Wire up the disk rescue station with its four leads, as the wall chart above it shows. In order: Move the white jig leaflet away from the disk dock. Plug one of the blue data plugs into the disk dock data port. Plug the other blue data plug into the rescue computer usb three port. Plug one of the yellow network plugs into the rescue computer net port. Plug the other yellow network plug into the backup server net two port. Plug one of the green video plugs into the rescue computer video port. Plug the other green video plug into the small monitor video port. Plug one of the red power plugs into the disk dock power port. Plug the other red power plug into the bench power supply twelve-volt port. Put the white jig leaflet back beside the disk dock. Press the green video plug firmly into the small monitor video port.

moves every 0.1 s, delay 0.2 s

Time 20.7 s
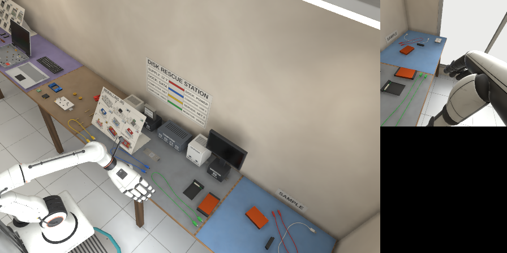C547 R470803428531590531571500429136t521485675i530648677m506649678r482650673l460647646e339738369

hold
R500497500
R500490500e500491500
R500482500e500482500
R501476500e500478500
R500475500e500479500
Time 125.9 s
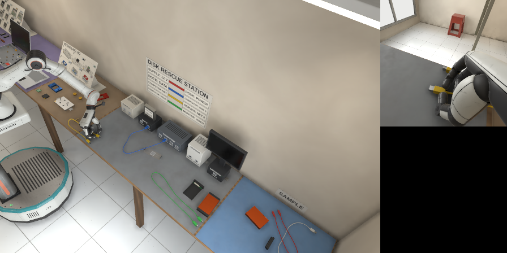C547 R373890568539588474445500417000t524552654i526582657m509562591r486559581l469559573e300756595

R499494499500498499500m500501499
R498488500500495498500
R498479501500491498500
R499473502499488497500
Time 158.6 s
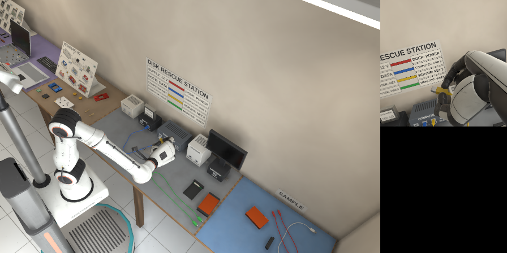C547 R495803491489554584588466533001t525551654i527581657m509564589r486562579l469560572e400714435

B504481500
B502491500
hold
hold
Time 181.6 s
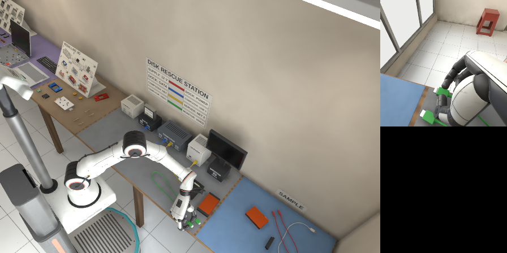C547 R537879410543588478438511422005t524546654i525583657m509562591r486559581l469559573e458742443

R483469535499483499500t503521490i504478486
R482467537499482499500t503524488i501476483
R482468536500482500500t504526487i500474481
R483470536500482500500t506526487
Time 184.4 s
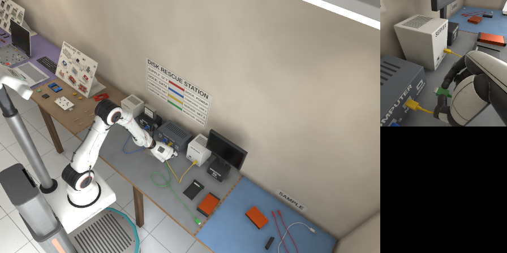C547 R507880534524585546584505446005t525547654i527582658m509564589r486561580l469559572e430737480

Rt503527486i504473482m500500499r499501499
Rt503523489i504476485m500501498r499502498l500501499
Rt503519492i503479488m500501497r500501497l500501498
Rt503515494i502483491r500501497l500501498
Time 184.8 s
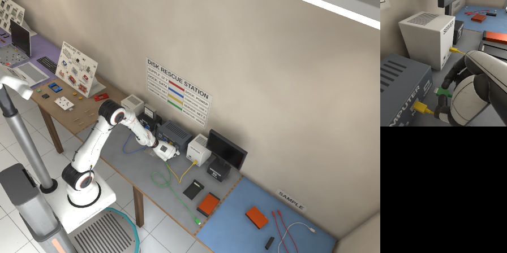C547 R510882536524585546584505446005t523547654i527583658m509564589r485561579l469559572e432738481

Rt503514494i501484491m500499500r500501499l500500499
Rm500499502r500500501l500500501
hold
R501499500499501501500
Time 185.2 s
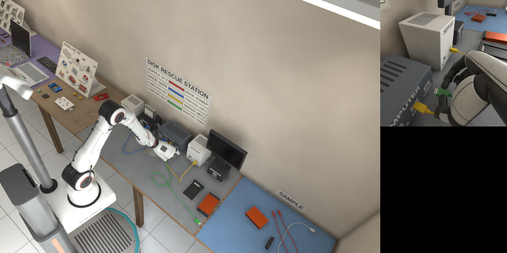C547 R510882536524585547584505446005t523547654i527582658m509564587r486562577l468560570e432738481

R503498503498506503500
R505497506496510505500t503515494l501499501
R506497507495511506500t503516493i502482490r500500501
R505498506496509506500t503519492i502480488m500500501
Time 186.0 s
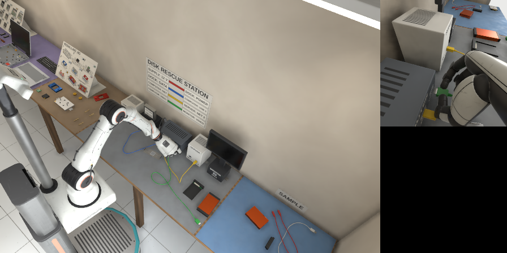C547 R513881539523590536573509432005t523547655i525582659m509564589r486561579l468559572e432741484

R503499502t504525487i505474483m500500499r499500499l501501499
R502500502t504521490i504478486m500501497r499501497l500501498
R502500502t504517492i504481489
Rt505519491i504479487m500500499r500501499l501500500
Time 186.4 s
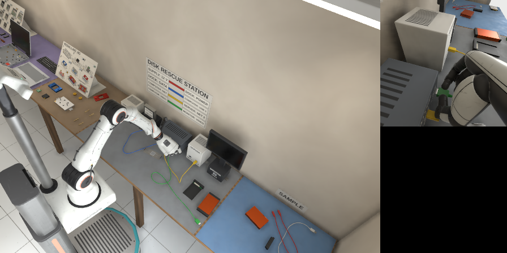C547 R514881541523590536573509432005t522547655i526582659m509564588r486561579l468560571e432742485

Rt505522490i503477485m500499501r500500501
Rt505525488i503474483m500499502l501499502
Rt507528486i506472481
R501499501501501501500t507529485i506470480
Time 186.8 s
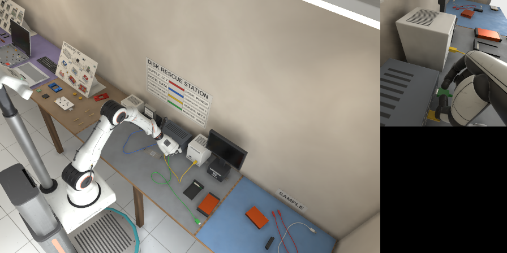C547 R514881541523590536573509432005t522547654i526583659m509564587r486562578l468560571e433742485

R501499502502503502500
R502499503501503501500
R503499504497503497500
R503498505
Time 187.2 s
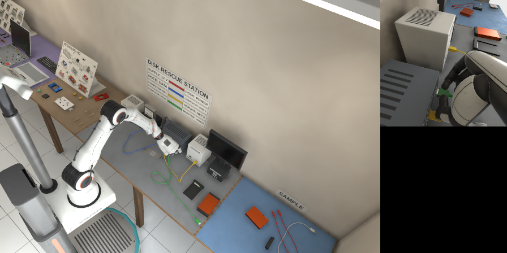C547 R514881541522590537571511430005t521547654i525583659m509564588r486562579l468560572e433742485

R504499506501502501500
R505499506503502502500
R505498507501501500500
R505498508
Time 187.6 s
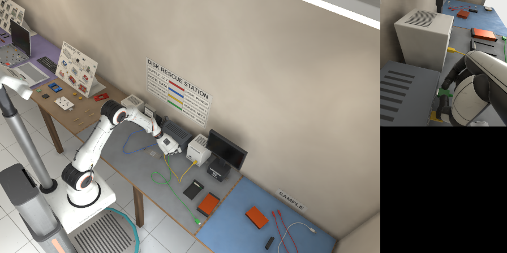C547 R515881542525591535569509428005t520547654i525583659m509564588r486562579l468560572e433744486

hold
hold
R503499504
hold
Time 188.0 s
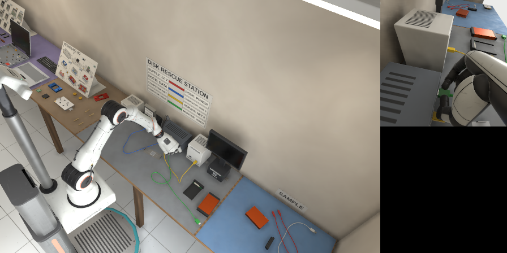C547 R515881543525590534568508427005t519548654i525583659m509564588r486562579l468560572e433744487

R502499502500499500500
R501499500500496500500
R500499498501495500500
R499499498
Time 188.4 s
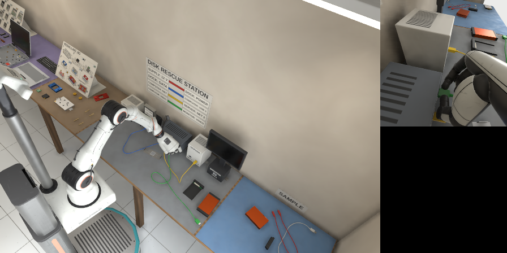C547 R515881543524591535570508429005t520547654i525583659m509564588r486562579l468560572e433744486

R499499498500499500500
Rt507527486i506472480
Rt506523489i505475484m500501499r500500499l500501499
Rt505519492i504479487m500501497r500501498l500501498
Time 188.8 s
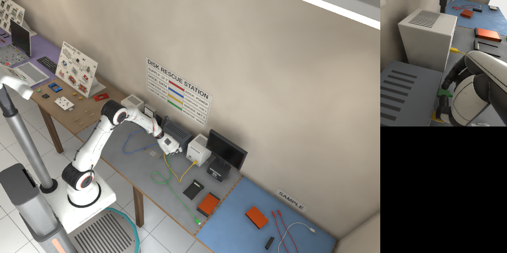C547 R515881542523590536572509431005t521547654i526583659m509564588r486562579l468560572e433743485

Rt504515493i502483489m500501498
Rt504518492i503480488m500500501r499500500l501500500
Rt504515494i503484490
R499499498r500500501l501499501
Rm500499501r500500501l501499501
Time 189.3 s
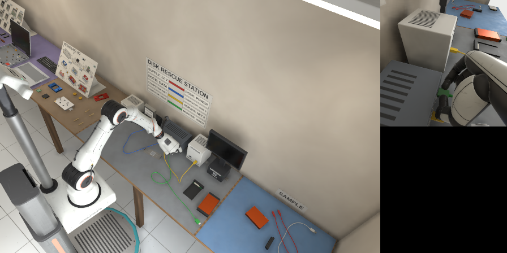C547 R515881542523590536572509431006t521547655i525582659m509565587r485562578l468561570e433743485

Rt504516493i504483490
Rt504519492i504480488l501500501
Rt504522490i504478486
Rt502515494i502484491
R500499499t501505498i500494497l500500499
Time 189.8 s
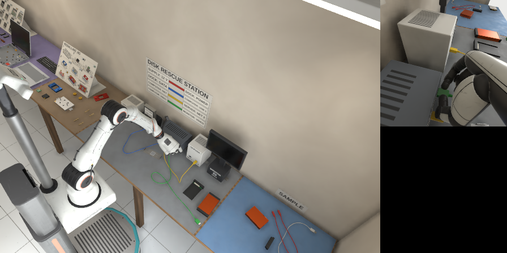C547 R515881542523590536572509431005t522547655i526582659m509564588r485562579l468560572e433743485

R501499500t500499500i499500500
Rt501498500i501501500
Rt501498500i500502500
Rt501498500i500503500l500500501
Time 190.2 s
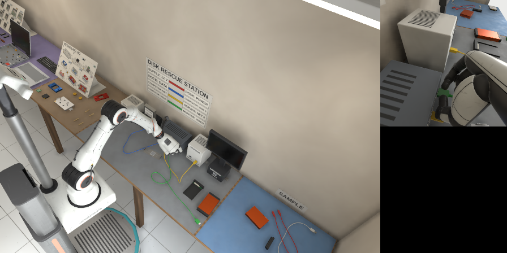C547 R515881542523591536572509431007t521546655i526583659m509564588r485562579l468560571e433743485

R500498499t500495500i499507499m500499503r500499502l501499502
R500497499t500490500i498512498m500499508l502497504
R499495499t501492500m500499508r500498506l502496506
R498490497500502500500t502497500i499505499m499500509r500497510l501498508
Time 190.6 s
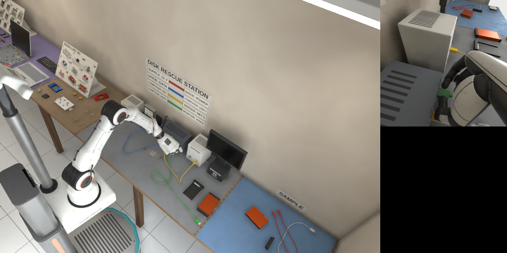C547 R515880542523590536572509431014t522541655i526589658m509563591r485561580l468559572e433743485

R497485495500504500500t501501500m499500508l501499505
R496479490500507500500m500499507r500501504l501500503
R497476484499510500500t500501500r500500503l501500502
R501480472499512499500l501500503
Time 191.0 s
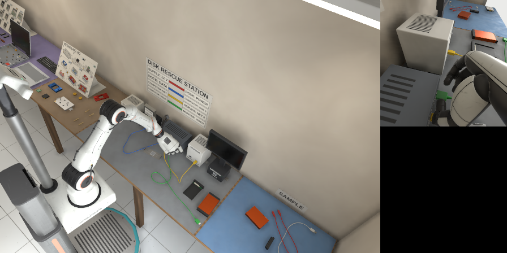C547 R514876541525590535569509428022t523536655i524597657m509562603r486558590l469555580e430739483

R506487460499514499500
R510489452499516500500r500499502l500500502
R511489451498516500500
R511490449498517500500
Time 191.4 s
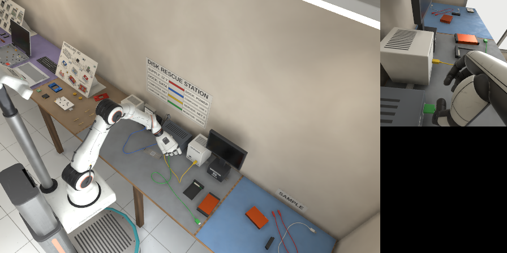C547 R516868527533590528554507416021t523537655i524597657m509561605r486558593l470555583e429734477

R511490448498517499500
R511492449498517499500
R511494449498517499500
R511496449498517499500
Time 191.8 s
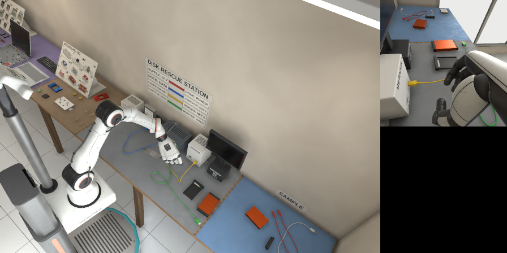C547 R522863505539590518531505405021t523537655i524597657m509561605r486557594l469555584e432732471

R510498448498517499500
R510500448498517499500
R511503447498518500500
R511505447498518500500
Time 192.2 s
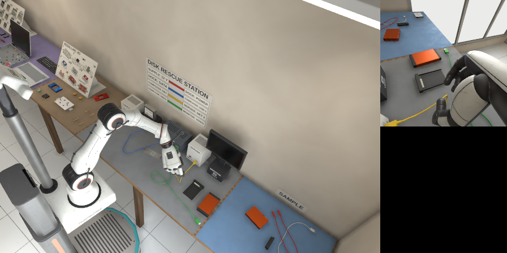C547 R526862485543590508510504401021t523537655i524597657m509561605r486557594l469555584e435731467

R510507449498517499500
R509509450498517499500
R509511450498517499500
R510511449498517499500
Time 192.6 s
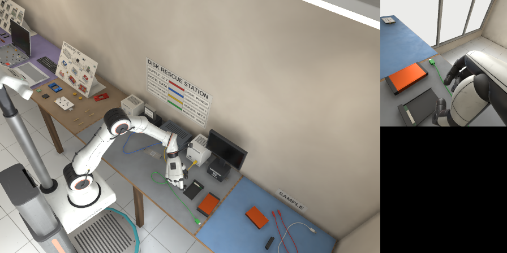C547 R532865459544590493481502402021t523537655i524597657m509561605r486557594l469555584e444735461

R510511451499516499500
R509511453499516499500
R508510457498515499500
R506507468498510499500
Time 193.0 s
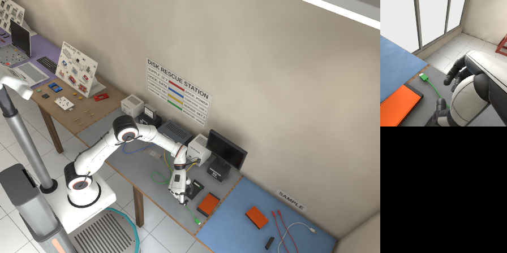C547 R537870437541589482457501410021t523537655i524597657m509561605r486557594l469555584e454741455

R503504481499506499500
R500501491499503499500
hold
hold
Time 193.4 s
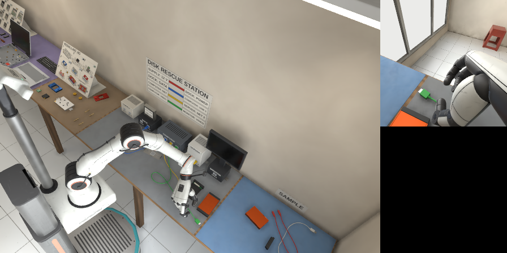C547 R540873425539588475445500416021t523537655i524597657m509561605r486557594l469555584e459745451

hold
hold
hold
R499499501
hold
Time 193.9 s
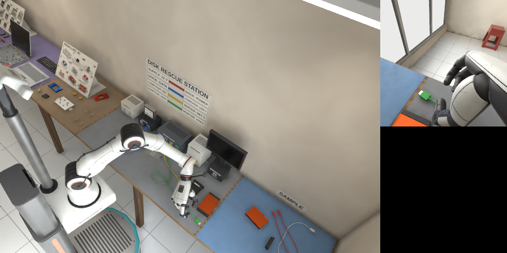C547 R539873425539588474445500416021t523537655i524597657m509561605r486557594l469555584e459745452

hold
hold
R501502497501502499500t501502500i500497499
R505506494502504498500t501509497i501491496m500500497r500500497l501501498
R509512490504507497500t500502499i500497499m500501500r500500499l501500500
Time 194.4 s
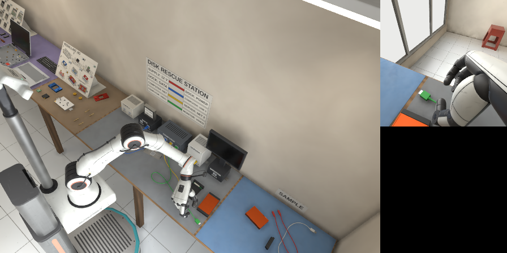C547 R539873425539588474445500416021t523537655i524597657m509561605r486557594l469555584e459745452

R512517488505509496500t501508498i501493498m500500498r500500497l501500498
R514519486505510496500t500497502i499503502m500500502r500500502l500500501
R513519487505510496500
R510518489504507496500r500500502
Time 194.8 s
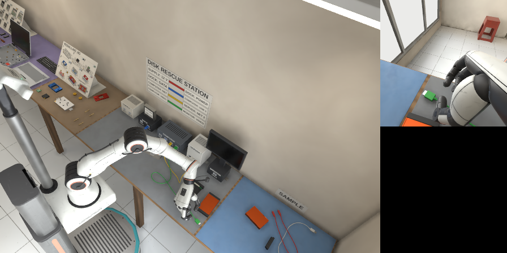C547 R544879421540588474435507424010t524544653i525589655m509562603r486557592l470556583e465752448

R506516493503503497500
R502512497
R499510499
R498506500
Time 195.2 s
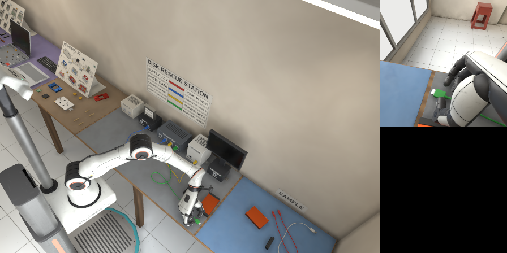C547 R549888417542587475429514431017t524540655i524593657m509562605r486557594l470556584e469758446

hold
Ri500501501
R499502501i500502501
Rt500506499i500499501
Rt500506500i500496501
hold
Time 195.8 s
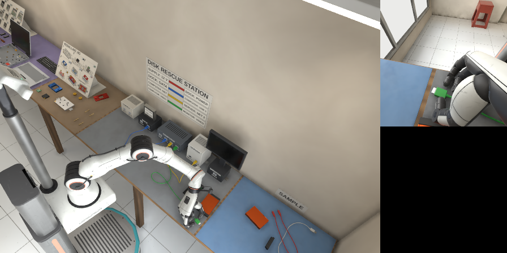C547 R549889417542587475429514431016t525540655i525593656m509562605r486557594l470556584e470759446

Rt499497500i500496500
Ri500496500
Ri500496501
Ri500496500
